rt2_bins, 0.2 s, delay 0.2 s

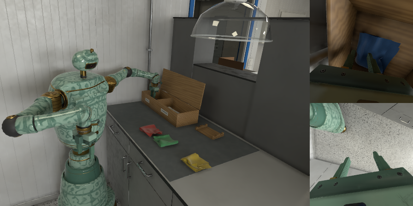R 424 -342 1040, -1 0 -100, 100 -1 -1, 68. L 143 803 968, -16 11 -98, 84 -51 -20, 35. Base. Camera 1125 -976 1644, -44 83 -34, 87 49 5

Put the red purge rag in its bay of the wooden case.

0 128 128 128 128 128 128 97 130 126 145 126 125 128 164 128 128 128
